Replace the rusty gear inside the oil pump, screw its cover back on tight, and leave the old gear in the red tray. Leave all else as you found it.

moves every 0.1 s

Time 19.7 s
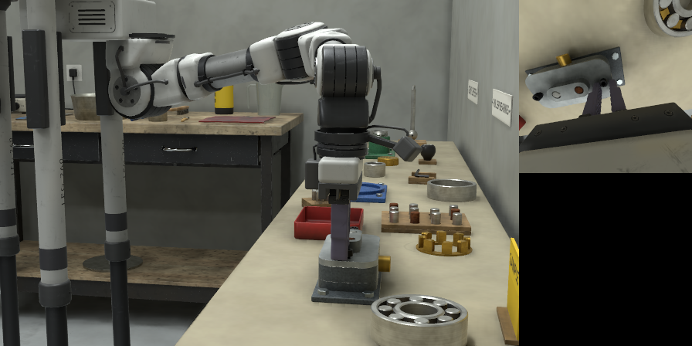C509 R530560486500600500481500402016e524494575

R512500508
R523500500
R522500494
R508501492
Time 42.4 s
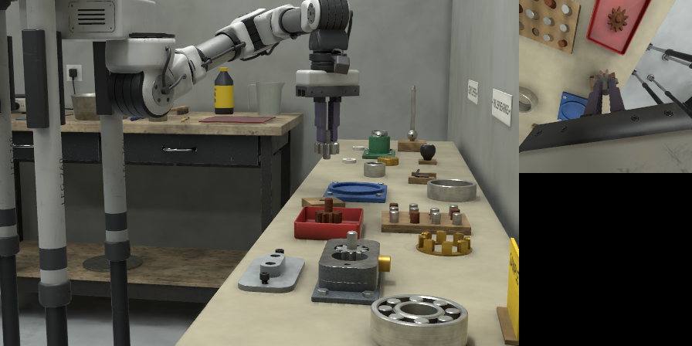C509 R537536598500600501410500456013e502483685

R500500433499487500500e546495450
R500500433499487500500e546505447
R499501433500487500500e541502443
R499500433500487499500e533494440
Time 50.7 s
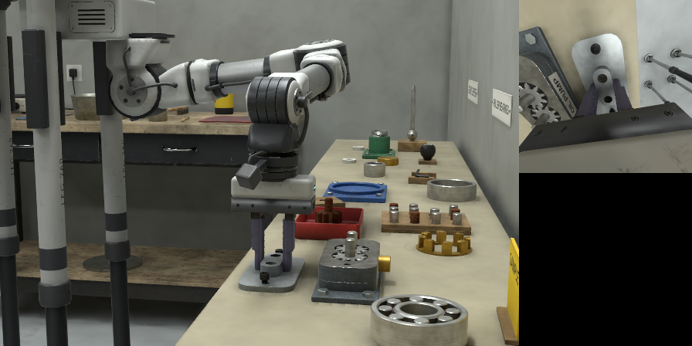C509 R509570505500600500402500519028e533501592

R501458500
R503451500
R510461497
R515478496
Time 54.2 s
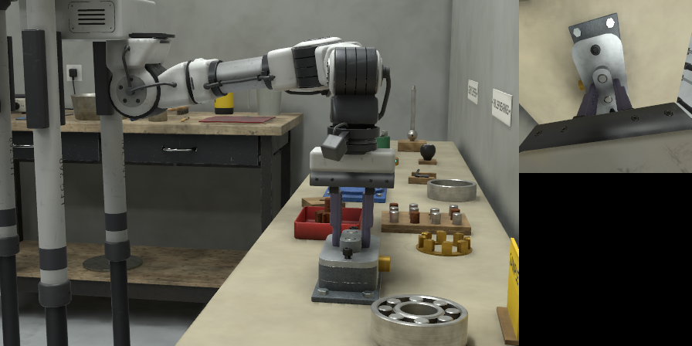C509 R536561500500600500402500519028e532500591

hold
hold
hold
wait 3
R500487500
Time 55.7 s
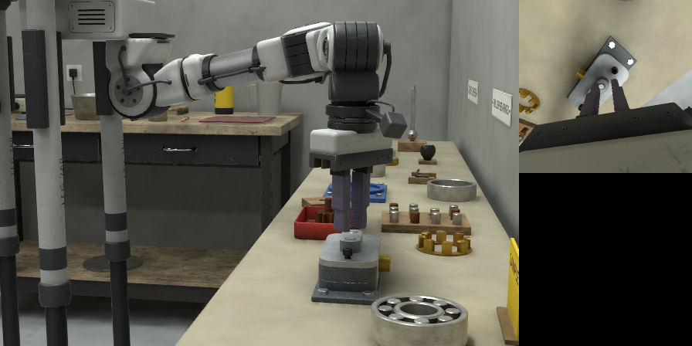C509 R534553490500600500431500427022e527494581

R496500484500453500500
R498500489500464500500
R499500493500475500500
R500500496500487500500
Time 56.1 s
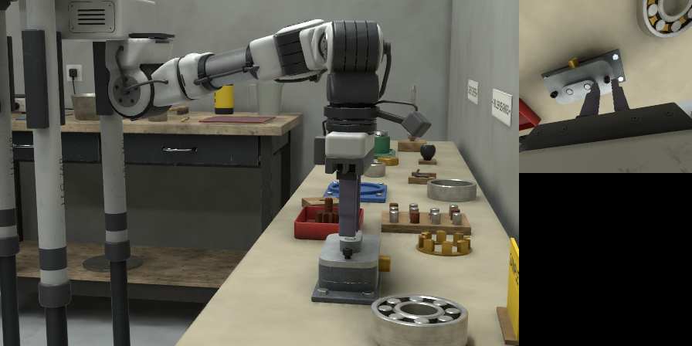C509 R533553485500600500477500403022e524493575

hold
hold
hold
R499508501
R498516501
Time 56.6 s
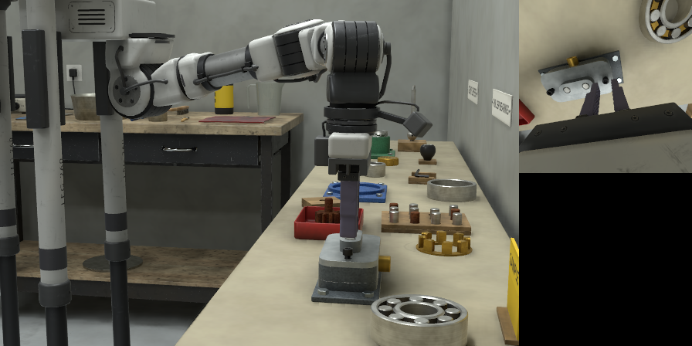C509 R533553485500600500481500402022e524493575

R498520501
R499517500500500500494
R496510501
R492504501
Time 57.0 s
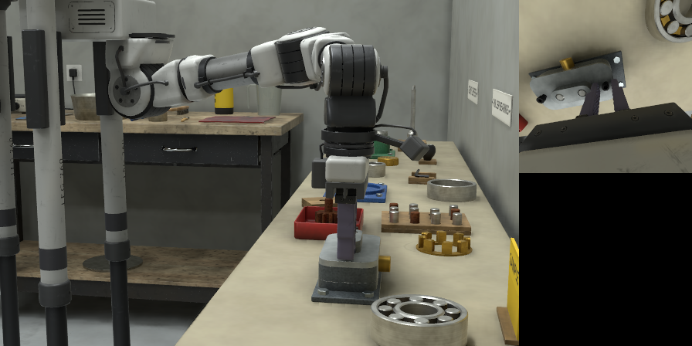C509 R532560485500600500481500402022e524496575

R491500499
R496499496
R509500494
R521500495
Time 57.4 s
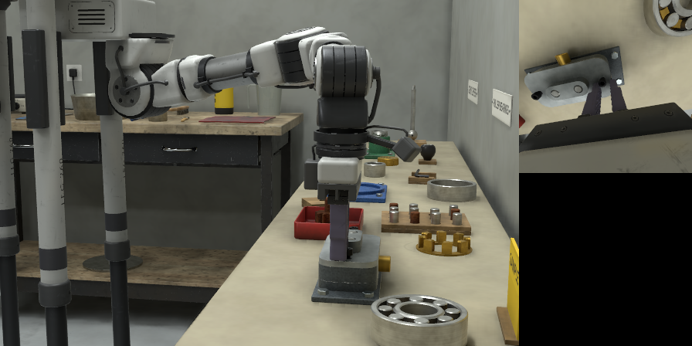C509 R531560485500600501481501402017e524497574

R519500499
R508500505
R491500509
R479500507
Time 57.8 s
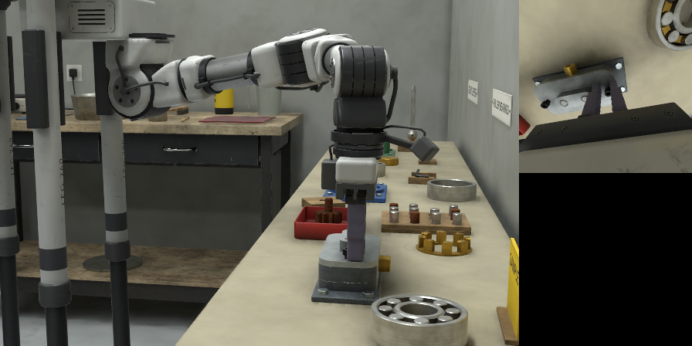C509 R534560485500600500481500402018e525497576

R480500500
R492500493
R509500489
R521501492
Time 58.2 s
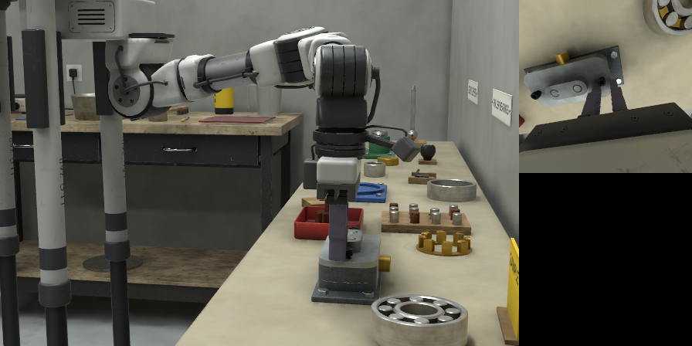C509 R530560485500600501481501402019e524497574

R522500500
R509500509
R491500512
R478500509
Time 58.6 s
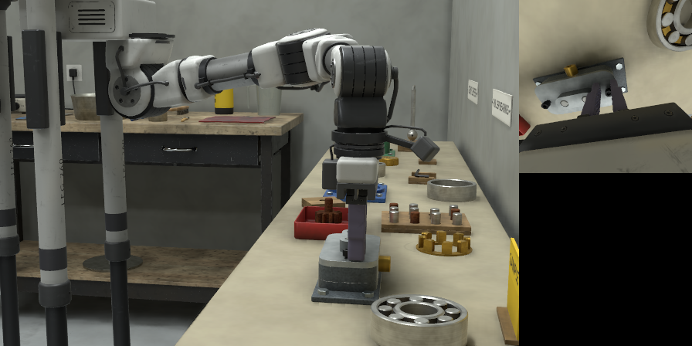C509 R535560485500600500481500402019e525497576

R479500501
R492499492
R509499488
R521501492
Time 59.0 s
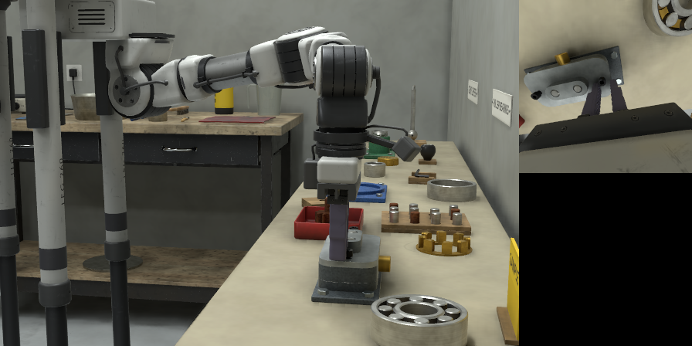C509 R530560485500600501481501402018e524497574

R520501500
R508501509
R491500512
R479499509
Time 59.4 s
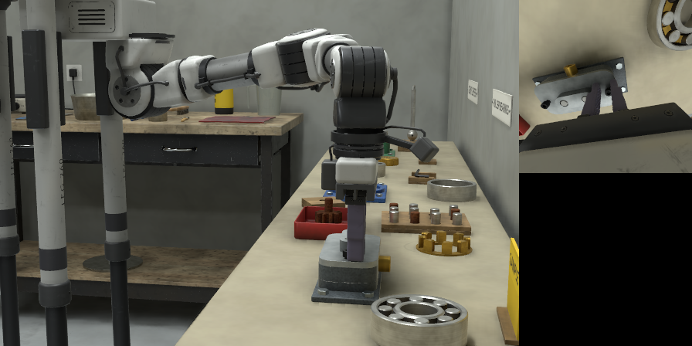C509 R534560485500600499481499402019e525497576

R480499501
R491499492
R509500488
R521501492
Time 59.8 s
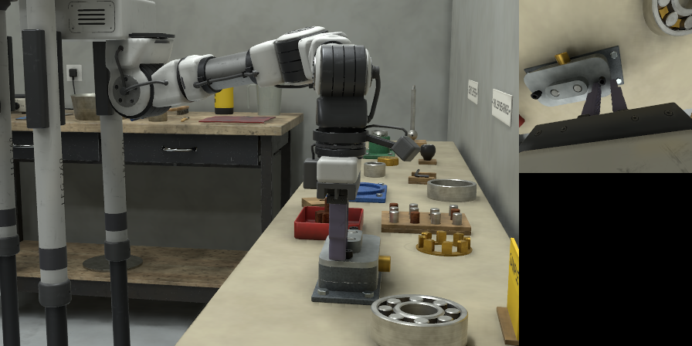C509 R530560485500600501481501402019e524496574

R522501500
R509501509
R491500512
R478499509
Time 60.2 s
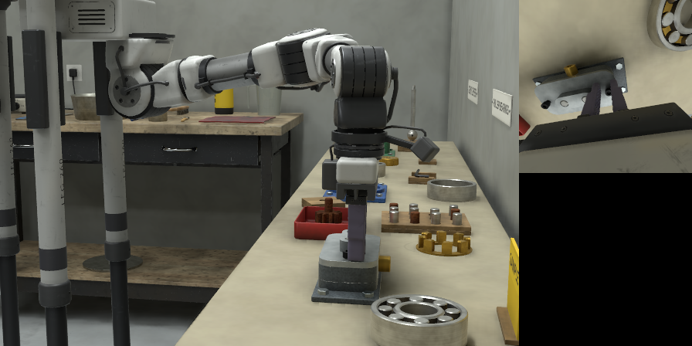C509 R534560485500600499481499402019e525497576

R480500501
R491500492
R509500488
R521500492
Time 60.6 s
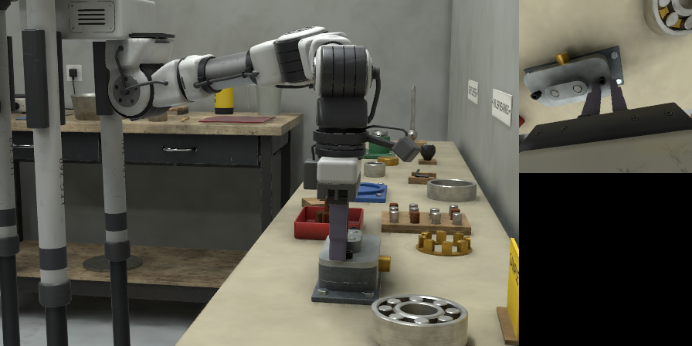C509 R530560485500600501481501402018e524497574

R521500500
R509500509
R491500512
R479500509
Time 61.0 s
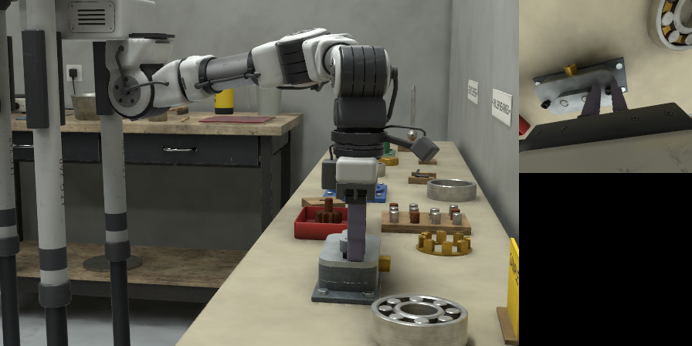C509 R534560485500600499481499402019e525496576

R480500501
R491500492
R508500488
R521500492
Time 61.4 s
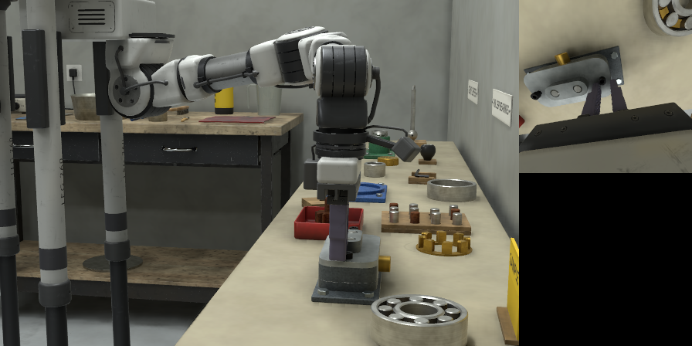C509 R530560485500600501481501402019e524497574

R520500500
R509500509
R493500512
R481500509
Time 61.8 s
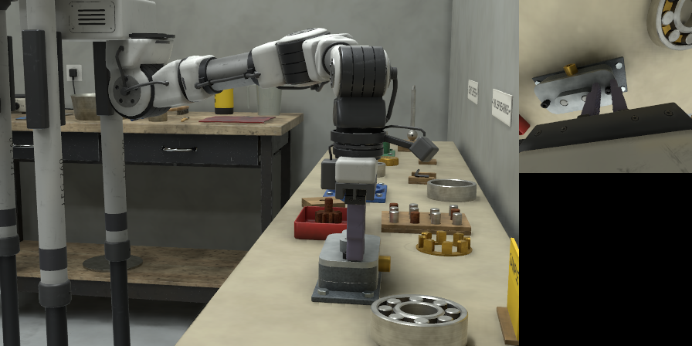C509 R534560485500600499481499402019e525496576

R482500501
R491500492
R507500489
R517501492
